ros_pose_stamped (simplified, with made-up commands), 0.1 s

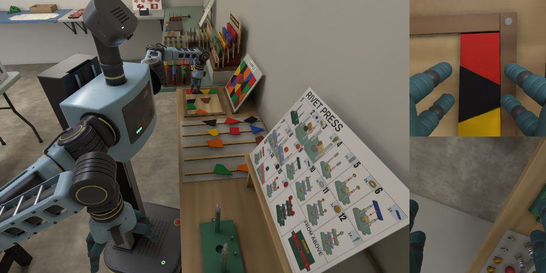R 249 -401 229, 0 0 -100, 73 68 0, 112, tips 19 -66 131, 19 66 131, -19 66 131, -19 -66 131. L 103 705 36, -23 -6 -97, -28 96 0, 50, tips 18 33 131, 19 -33 131, -19 -33 131, -19 33 131. Base. Camera 486 -607 747, -18 75 -63, 97 23 0
right_pose: {position: {x: 0.2493, y: -0.4014, z: 0.2295}, orientation: {x: -0.398, y: -0.918, z: 0.002, w: 0.002}}
right_gripper: {position: 0.1117}
right_thumb: {thumb_x: 0.0186, thumb_y: -0.0659, thumb_z: 0.1312}
right_index: {index_x: 0.0186, index_y: 0.0657, index_z: 0.1312}
right_middle: {middle_x: -0.0186, middle_y: 0.0657, middle_z: 0.1312}
right_ring: {ring_x: -0.0186, ring_y: -0.0657, ring_z: 0.1312}
left_pose: {position: {x: 0.1028, y: 0.7052, z: 0.0362}, orientation: {x: 0.142, y: -0.983, z: 0.016, w: 0.118}}
left_gripper: {position: 0.0497}
left_thumb: {thumb_x: 0.0183, thumb_y: 0.0332, thumb_z: 0.1308}
left_index: {index_x: 0.0186, index_y: -0.0327, index_z: 0.1312}
left_middle: {middle_x: -0.0186, middle_y: -0.0331, middle_z: 0.1307}
left_ring: {ring_x: -0.0186, ring_y: 0.0329, ring_z: 0.1310}
base: {forward: 0.0000, left: 0.0000, turn_left: 0.000}

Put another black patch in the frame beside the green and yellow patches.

right_pose: {position: {x: 0.2492, y: -0.4017, z: 0.2294}, orientation: {x: -0.398, y: -0.918, z: 0.001, w: 0.003}}
left_pose: {position: {x: 0.1254, y: 0.6740, z: 0.0505}, orientation: {x: 0.143, y: -0.982, z: 0.016, w: 0.119}}
left_gripper: {position: 0.0529}
left_thumb: {thumb_x: 0.0183, thumb_y: 0.0347, thumb_z: 0.1308}
left_index: {index_x: 0.0186, index_y: -0.0344, index_z: 0.1312}
left_middle: {middle_x: -0.0186, middle_y: -0.0349, middle_z: 0.1308}
left_ring: {ring_x: -0.0186, ring_y: 0.0345, ring_z: 0.1310}
